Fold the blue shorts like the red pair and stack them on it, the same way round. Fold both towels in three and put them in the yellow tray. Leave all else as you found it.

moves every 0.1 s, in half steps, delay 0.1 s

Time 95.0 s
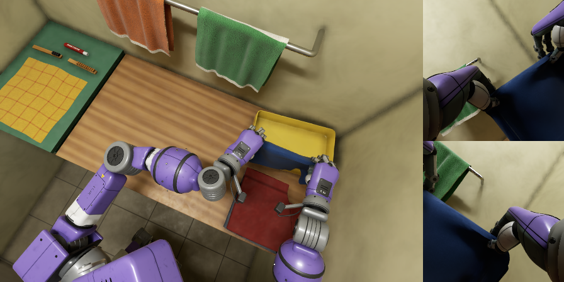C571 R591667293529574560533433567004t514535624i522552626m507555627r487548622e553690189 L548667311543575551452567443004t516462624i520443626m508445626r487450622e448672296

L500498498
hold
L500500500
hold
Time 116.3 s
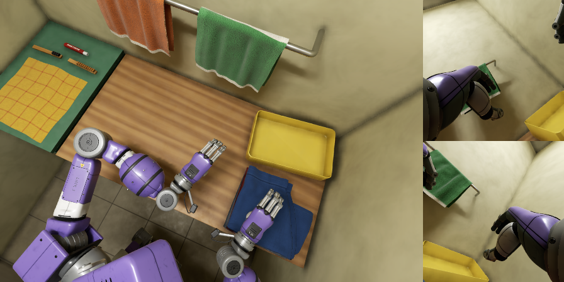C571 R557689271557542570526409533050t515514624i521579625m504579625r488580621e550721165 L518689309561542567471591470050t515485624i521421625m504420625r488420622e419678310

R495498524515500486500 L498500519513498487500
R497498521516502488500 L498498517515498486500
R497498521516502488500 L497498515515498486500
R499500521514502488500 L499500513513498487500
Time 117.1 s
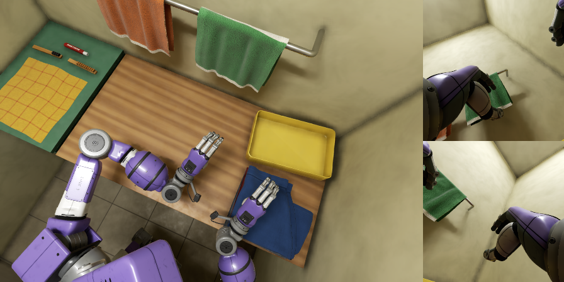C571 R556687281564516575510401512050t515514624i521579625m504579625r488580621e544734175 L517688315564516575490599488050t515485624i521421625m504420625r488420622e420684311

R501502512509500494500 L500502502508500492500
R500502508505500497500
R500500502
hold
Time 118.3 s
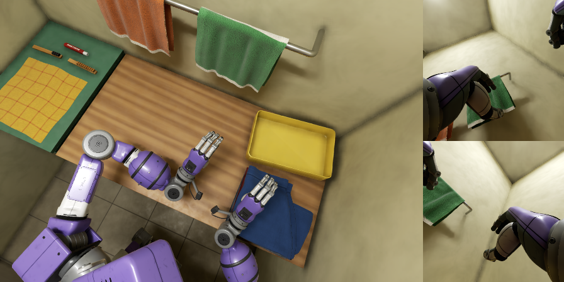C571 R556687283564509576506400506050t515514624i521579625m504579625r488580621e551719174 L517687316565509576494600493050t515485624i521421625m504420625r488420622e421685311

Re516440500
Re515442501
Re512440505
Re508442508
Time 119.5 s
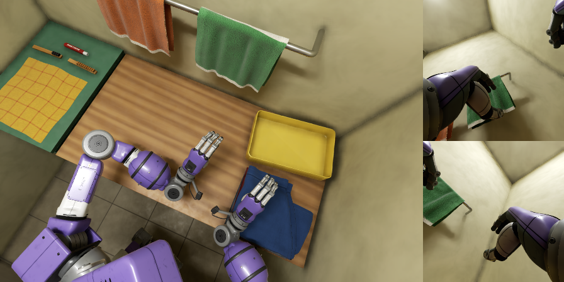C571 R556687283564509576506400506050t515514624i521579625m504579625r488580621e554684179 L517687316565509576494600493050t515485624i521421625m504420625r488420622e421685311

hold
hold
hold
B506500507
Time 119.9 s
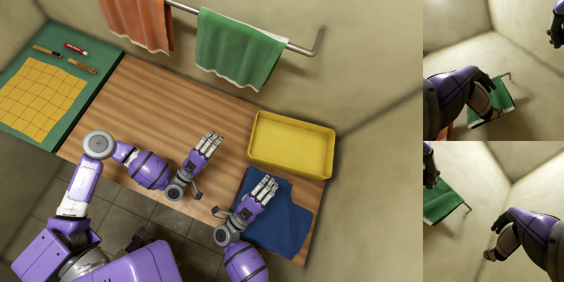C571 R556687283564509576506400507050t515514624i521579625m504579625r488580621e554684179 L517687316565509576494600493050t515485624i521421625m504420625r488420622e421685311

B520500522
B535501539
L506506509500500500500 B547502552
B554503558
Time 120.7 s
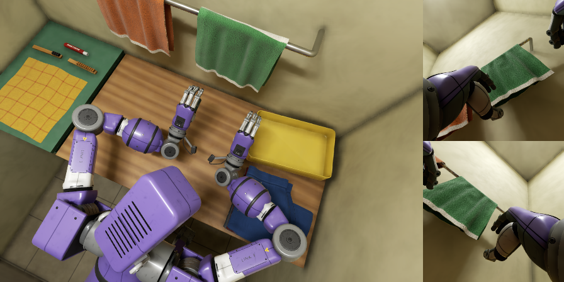C571 R544688348540509591504400508050t515514624i521579625m504579625r488580621e570684244 L497688368541509591496600492050t515485624i521421625m504420625r488420622e407685335

B511501513
hold
hold
hold
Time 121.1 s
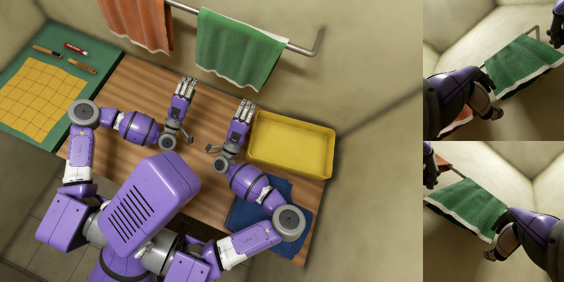C571 R542687349539509592504400508050t515514624i521579625m504579625r488580621e570684250 L495687369540508591496600493050t515485624i521421625m504420625r488420622e405685337

hold
hold
hold
R501498504504500499500 L501498504504500499500
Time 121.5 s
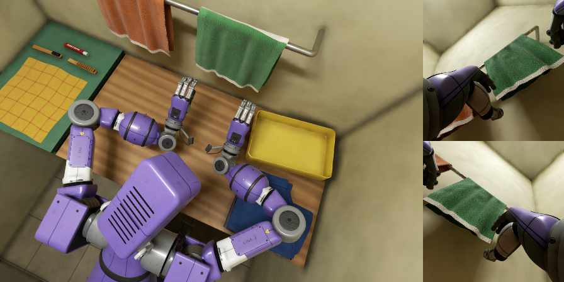C571 R542687349539509592504400508050t515514624i521579625m504579625r488580621e570684250 L496687369540509591496600492050t515485624i521421625m504420625r488420622e405685337

R504498509507500496500 L504498509507500496500
R505498511509500496500 L505498511511500495500
R505496513509500496500 L505494513513500495500
R508494515511500495500 L508494515513500493500
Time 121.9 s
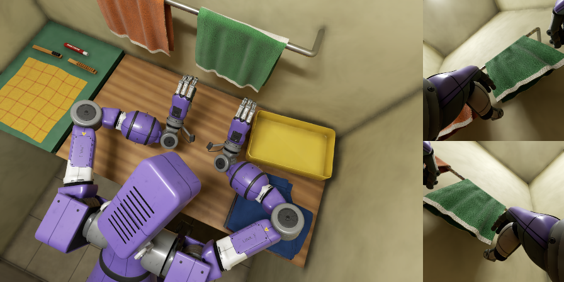C571 R543686352539502592501400502050t515514624i521579625m504579625r488580621e570686252 L497686372540500592500600500050t515485624i521421625m504420625r488420622e406687337

R508494515513500495500 L508494515515500492500
R508496517515500494500 L508494515517500494500
R508496517515500492500 L508496517517500494500e523508501
R509494518515500492500e489504521 L508496517517500492500e523506501
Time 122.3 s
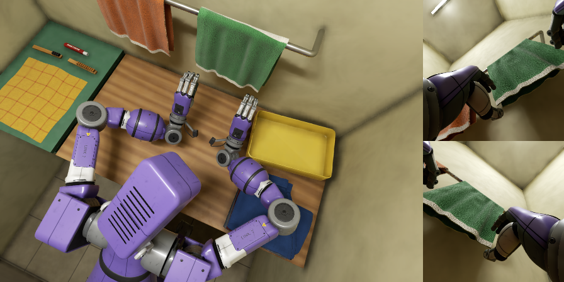C571 R545684355539490591496400491050t515514624i521579625m504579625r488580621e568688256 L498684375539487591505599512050t515485624i521421625m504420625r488420622e410689337

R509494518515500492500 L508492517517500492500e527508500
R509494518515500494500 L508494517517500492500
R511496518515500494500 L508494517518498491500
R511494518515500492500 L508494517518498491500
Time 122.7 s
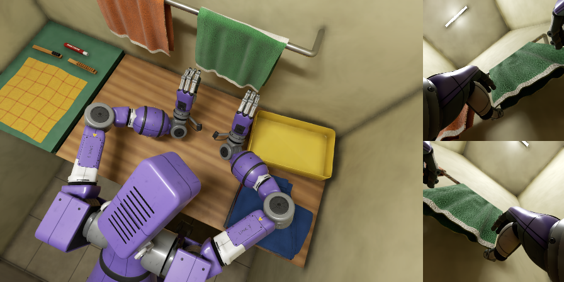C571 R547683359538477590491403479050t515514624i521579625m504579625r488580621e565690261 L500682379537472588511596526050t515485624i521421625m504420625r488420622e416691337

R511494518513500493500 L508496517517500492500
R508494517513500495500 L508496517515500494500
R508494515513500495500 L506496515515500494500
R508496515511500495500 L505496513515500492500e519524495
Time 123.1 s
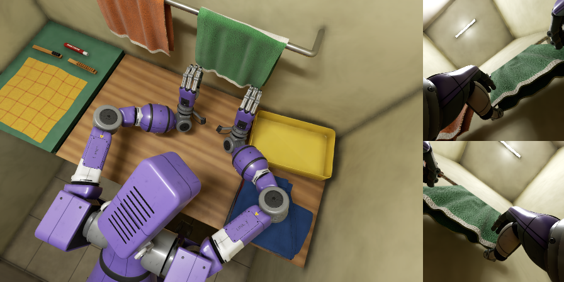C571 R549681363537467587487406469050t515514624i521579625m504579625r488580621e562693266 L502681383535459584516591538050t515485624i521421625m504420625r488420622e421694337

R508496515509500496500 L505496511513500493500e517526496
R507496513507500496500 L505498511511500495500
R506498509508500498500 L504498509510500498500
L503498503
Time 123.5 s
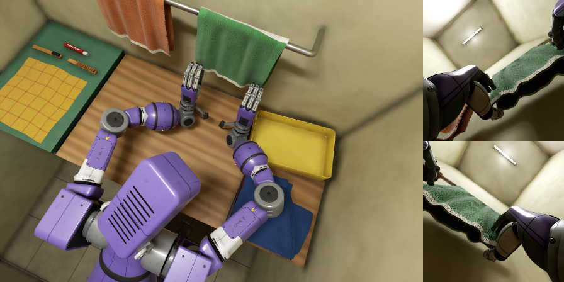C571 R551680366536460584484408463050t515514624i521579625m504579625r488580621e560694269 L503680385534450580519587546050t515485624i521421625m504420625r488420622e425699336

hold
hold
hold
R500496502 L500496502
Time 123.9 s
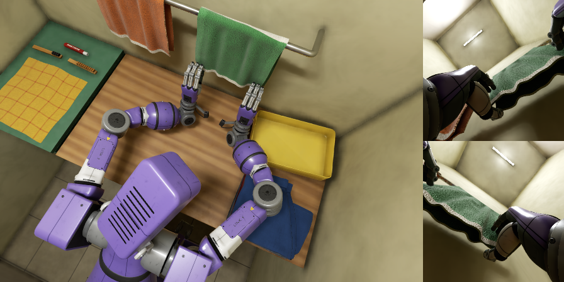C571 R551680366536459584484409462050t515514624i521579625m504579625r488580621e560694270 L503680385534450580519587546050t515485624i521421625m504420625r488420622e425699336

R500492502 L500492502
R500488502 L500488500
R502488500 L500488500
R502490500e500488500 L500488500
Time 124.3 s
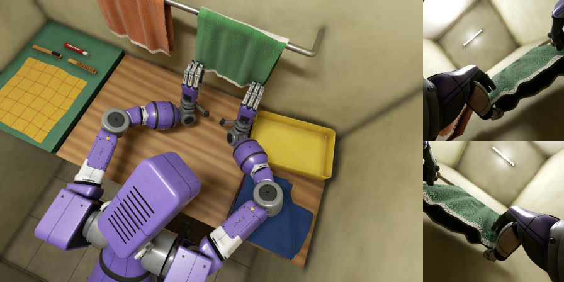C571 R551677366536459584484409462050t515514624i521579625m504579625r488580621e560693269 L503677385534450580519587546050t515485624i521421625m504420625r488420622e425698336

R500490500 L500488500
R498490499 L500488500
R499492496 L500488500
R498494492 L500488500
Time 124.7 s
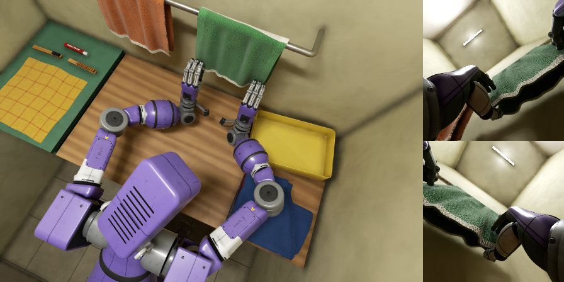C571 R551676366536459584484409463050t515514624i521579625m504579625r488580621e560692269 L503675385534450580519587546050t515485624i521421625m504420625r488420622e424696336

R495494489 L500490498
R493496489 L500492498
R496498491 L500492498
hold
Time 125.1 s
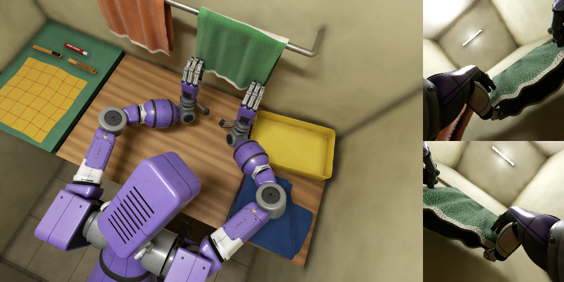C571 R550675363536459584484409463050t515514624i521579625m504579625r488580621e561691267 L503673385534450580519587546050t515485624i521421625m504420625r488420622e424695336

R500500498
hold
hold
hold
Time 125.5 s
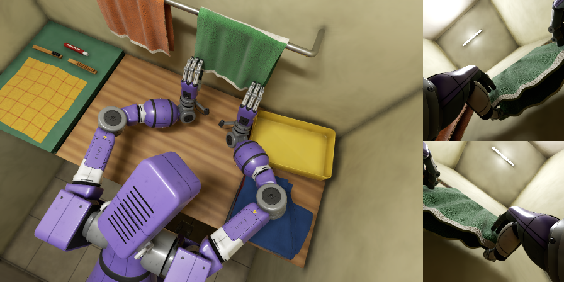C571 R550675363536459584484409463050t515514624i521579625m504579625r488580621e561691267 L503673385534450580519587546050t515485624i521421625m504420625r488420622e424695336

R500506502 L500502500t500497500i500502500m500502500r500502500
R501512504 L500504500t500494500i500505500m500504500r500505500
R499514506 L500504502r500505500
R498512507 L500504502t500496500i500505500m500504500r500505500
R494506508 L500504502t500497500i500505500m500504501r500505500
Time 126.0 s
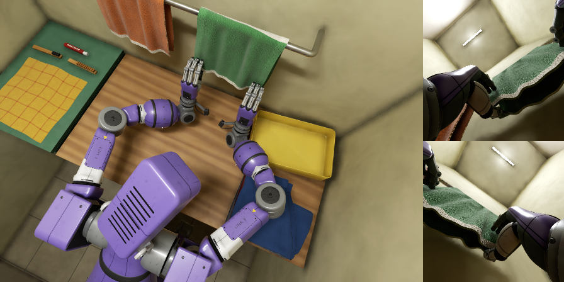C571 R550677364536459584484409463050t515514624i521579625m504579625r488580621e561693268 L503674385534450580519587546040t515480624i521426625m504424625r488426622e424696336

R490502509 L500504500t500497500i500505500m500504500r500505500
R484500510 L500504500t500497500i500505500m500504500r500505500
R480500509 L500504502t500496500i500505500m500505500r500505500
R480498509e489492513 L500504502t500496500i500505500r500505500
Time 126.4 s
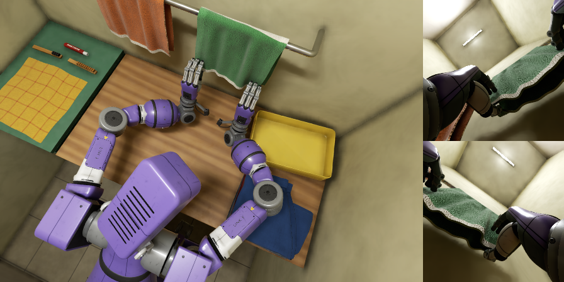C571 R547677366536459584484409462050t515514624i521579625m504579625r488580621e559693271 L503674385534450580519587546032t515477624i521432625m504429625r488431622e424696336

R482498511 L500504502t500496500i500505500m500505500r500505500
R487494507 L500504502t500496500i500505500m500505500r500505500
R493494504 L500506502t500496500i500505500m500505500r500505500
R496488501 Lt500496500i500505500m500505500r500505500
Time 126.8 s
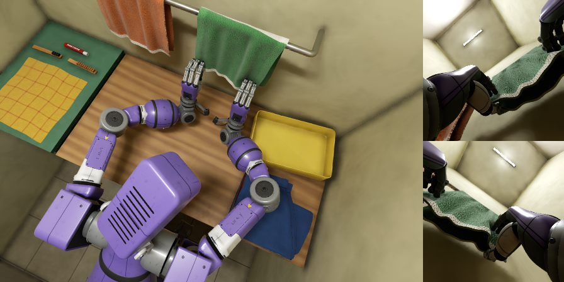C571 R543677368536459584484409462050t515514624i521579625m504579625r488580621e557692273 L503675385534450580519587546021t515472624i521438625m504435625r488438622e425697336

R498484500 L500504500t500496500i500505500m500505500r500505500
R500482500 L500504502t500496500i500505500m500505500r500505500
R500482500 L502504501t500496500i500506500m500505500r500505500
R500482500 L502504501t500495500i500506500m500505500r500505500
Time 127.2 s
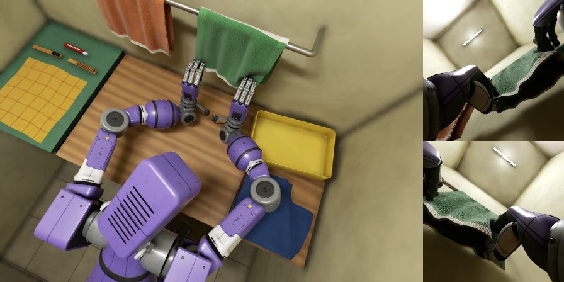C571 R543673368536459584484409463050t515514624i521579625m504579625r488580621e557691272 L503676386534450580519587546010t515467624i521444626m504441625r488444622e425697336

R500484500 L500504502t500495500i500506499m500505500r500506500
Lt499495500i500507498m500505500r500506500
Lt499495500m500505500r500505500
Lt500493500m500506500
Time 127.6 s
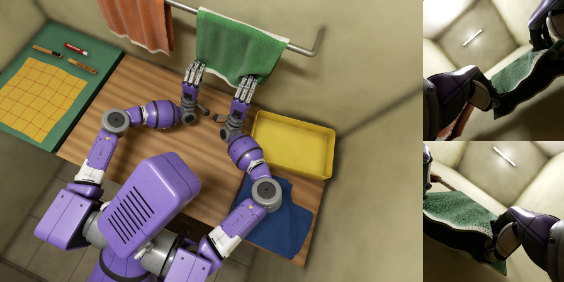C571 R543671368536459584484409463050t515514624i521579625m504579625r488580621e558690272 L503677386534450580519587546002t515464625i522449626m504447626r488451622e425698336

Lt500497499m500507499
Lt501481493i498510496m500507496
Lt504466485i497519492m501511493
Lt506456477i496525488m501513492
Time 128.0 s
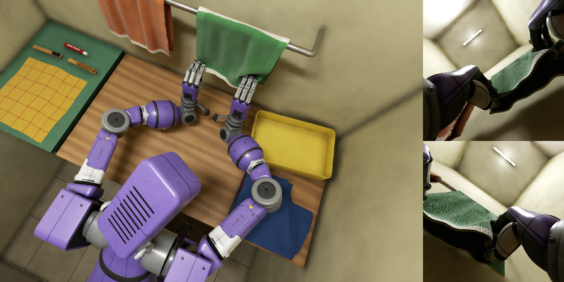C571 R543671368536459584484409463050t515514624i521579625m504579625r488580621e558690272 L503677386534450580519587546000t515464625i522449626m504449626r488453622e425698336

hold
hold
R504500499
R508500500 Li496525487
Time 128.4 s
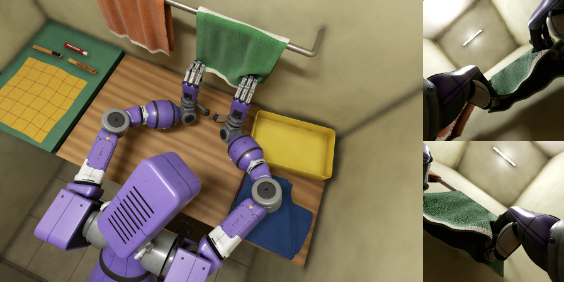C571 R543671368536459584484409463050t515514624i521579625m504579625r488580621e558690272 L503677386534450580519587546000t515462625i522450626m505449626r488453622e425698336

R514500499 Lm500514492
R516502498
R516502498
R516502498
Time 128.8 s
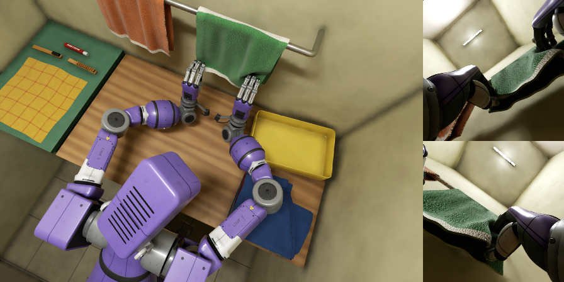C571 R546671368536459584484409462050t515514624i521579625m504579625r488580621e559690271 L503677386534450580519587546000t515462625i522450626m505449626r488453622e425698336

R516502498
R516502498
R514502499e503496495
R510500498e501494498
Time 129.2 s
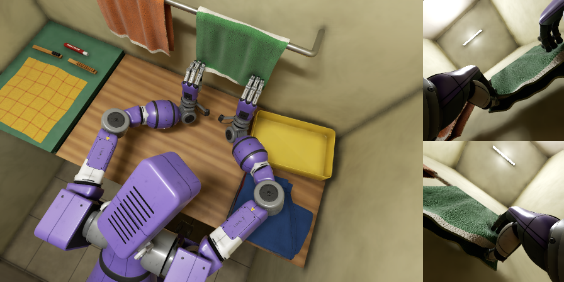C571 R550671367536459584484409463050t515514624i521579625m504579625r488580621e560690269 L503677386534450580519587546000t515462625i522450626m505449626r488453622e425698336

R506500499
hold
hold
hold
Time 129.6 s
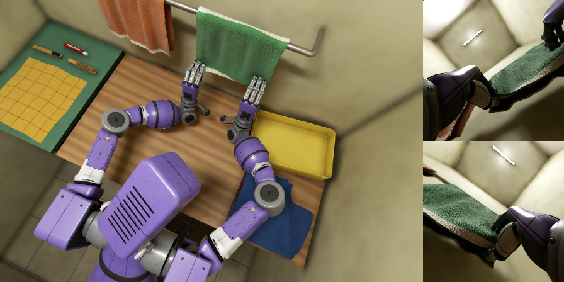C571 R551671367536459584484409463050t515514624i521579625m504579625r488580621e560690269 L503677386534450580519587546000t515462625i522450626m505449626r488453622e425698336

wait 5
R497500497
R496502491
R497502488
R495504487
R494504485
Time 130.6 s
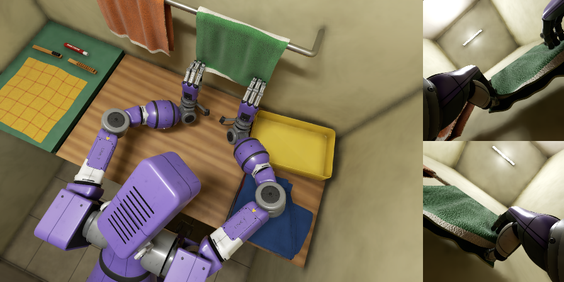C571 R550672365536459584484409463050t515514624i521579625m504579625r488580621e561690268 L503677386534450580519587546000t515462625i522450626m505449626r488453622e425698336

R494504485
R495504489
R496504491
hold
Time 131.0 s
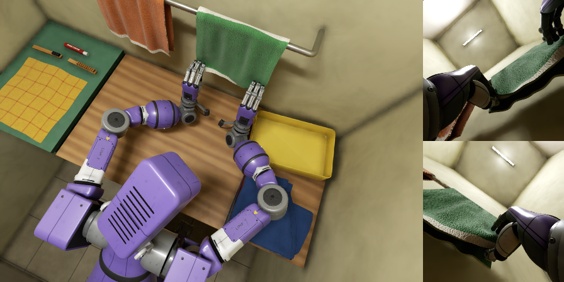C571 R549673362536459584484409463050t515514624i521579625m504579625r488580621e562690266 L503677386534450580519587546000t515462625i522450626m505449626r488453622e425698336

R500500498
hold
hold
Rt500502500i500499500m500499500
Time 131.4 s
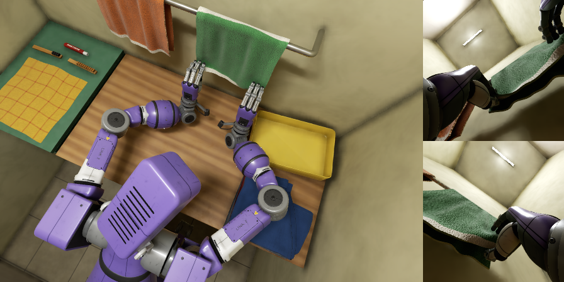C571 R549673361536459584484409463050t515514624i521579625m504579625r488580621e562690266 L503677386534450580519587546000t515462625i522450626m505449626r488453622e425698336

R500506502t500506500i500495500m500495500r500495500
R500510502
R500512502i500495500m500495500r500495500
R500512502t500504500i500495500m500495500r500495500
R500514502i500495500m500495500r500495500
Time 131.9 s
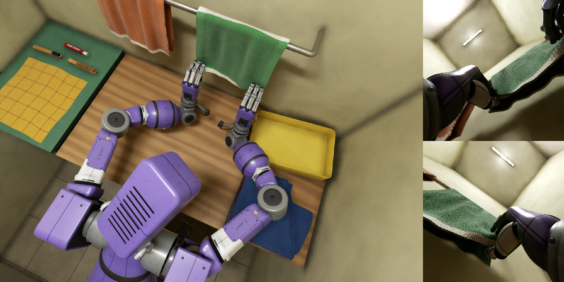C571 R549675362536459584484409463039t515520624i521573625m504574625r488574621e562692266 L503677386534450580519587546000t515462625i522450626m505449626r488453622e425698336

R500512500t500503500i500495500m500495500r500495500e497500505
R500510500t500503500i500495500m500495500r500495500
R500506502t500504500i500495500m500495500r500496500
R500506502t500504500i500495500m500495500r500496500
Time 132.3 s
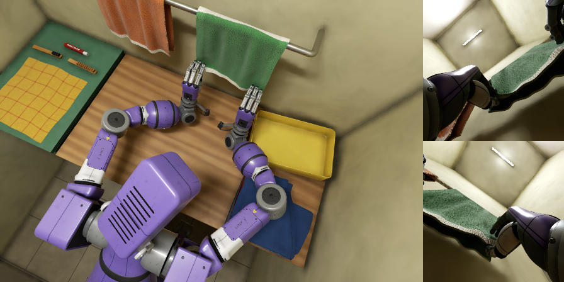C571 R549677362536459584484409462028t515523624i521567625m504567625r488567621e561692267 L503677386534450580519587546000t515462625i522449626m505449626r488453622e425698336

R500506502t500504500i500495500m500495500r500496500
R500508502t500504500i500495500m500495500r500496500
R500506502t500504500i500495500m500495500r500495500
R500504502t500504500i500494500m500494500r500496500
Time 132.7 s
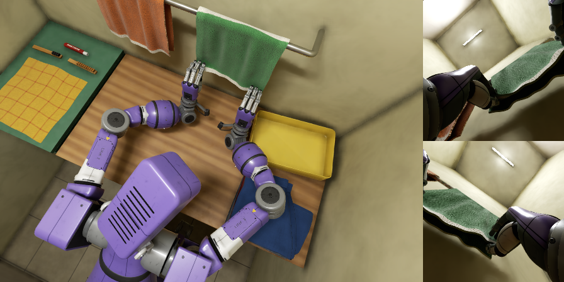C571 R549679363536459584484409463017t515528624i521561626m504561626r488563621e561693268 L503677386534450580519587546000t515462625i522449626m505449626r488453622e425698336

Rt500504500i500494500m500494500r500495500
Rt500504500i500494500m500494500r500495500
R500502502t500505500i500494500m500494500r500495500
Rt500505500i500494499m500494499r500495500
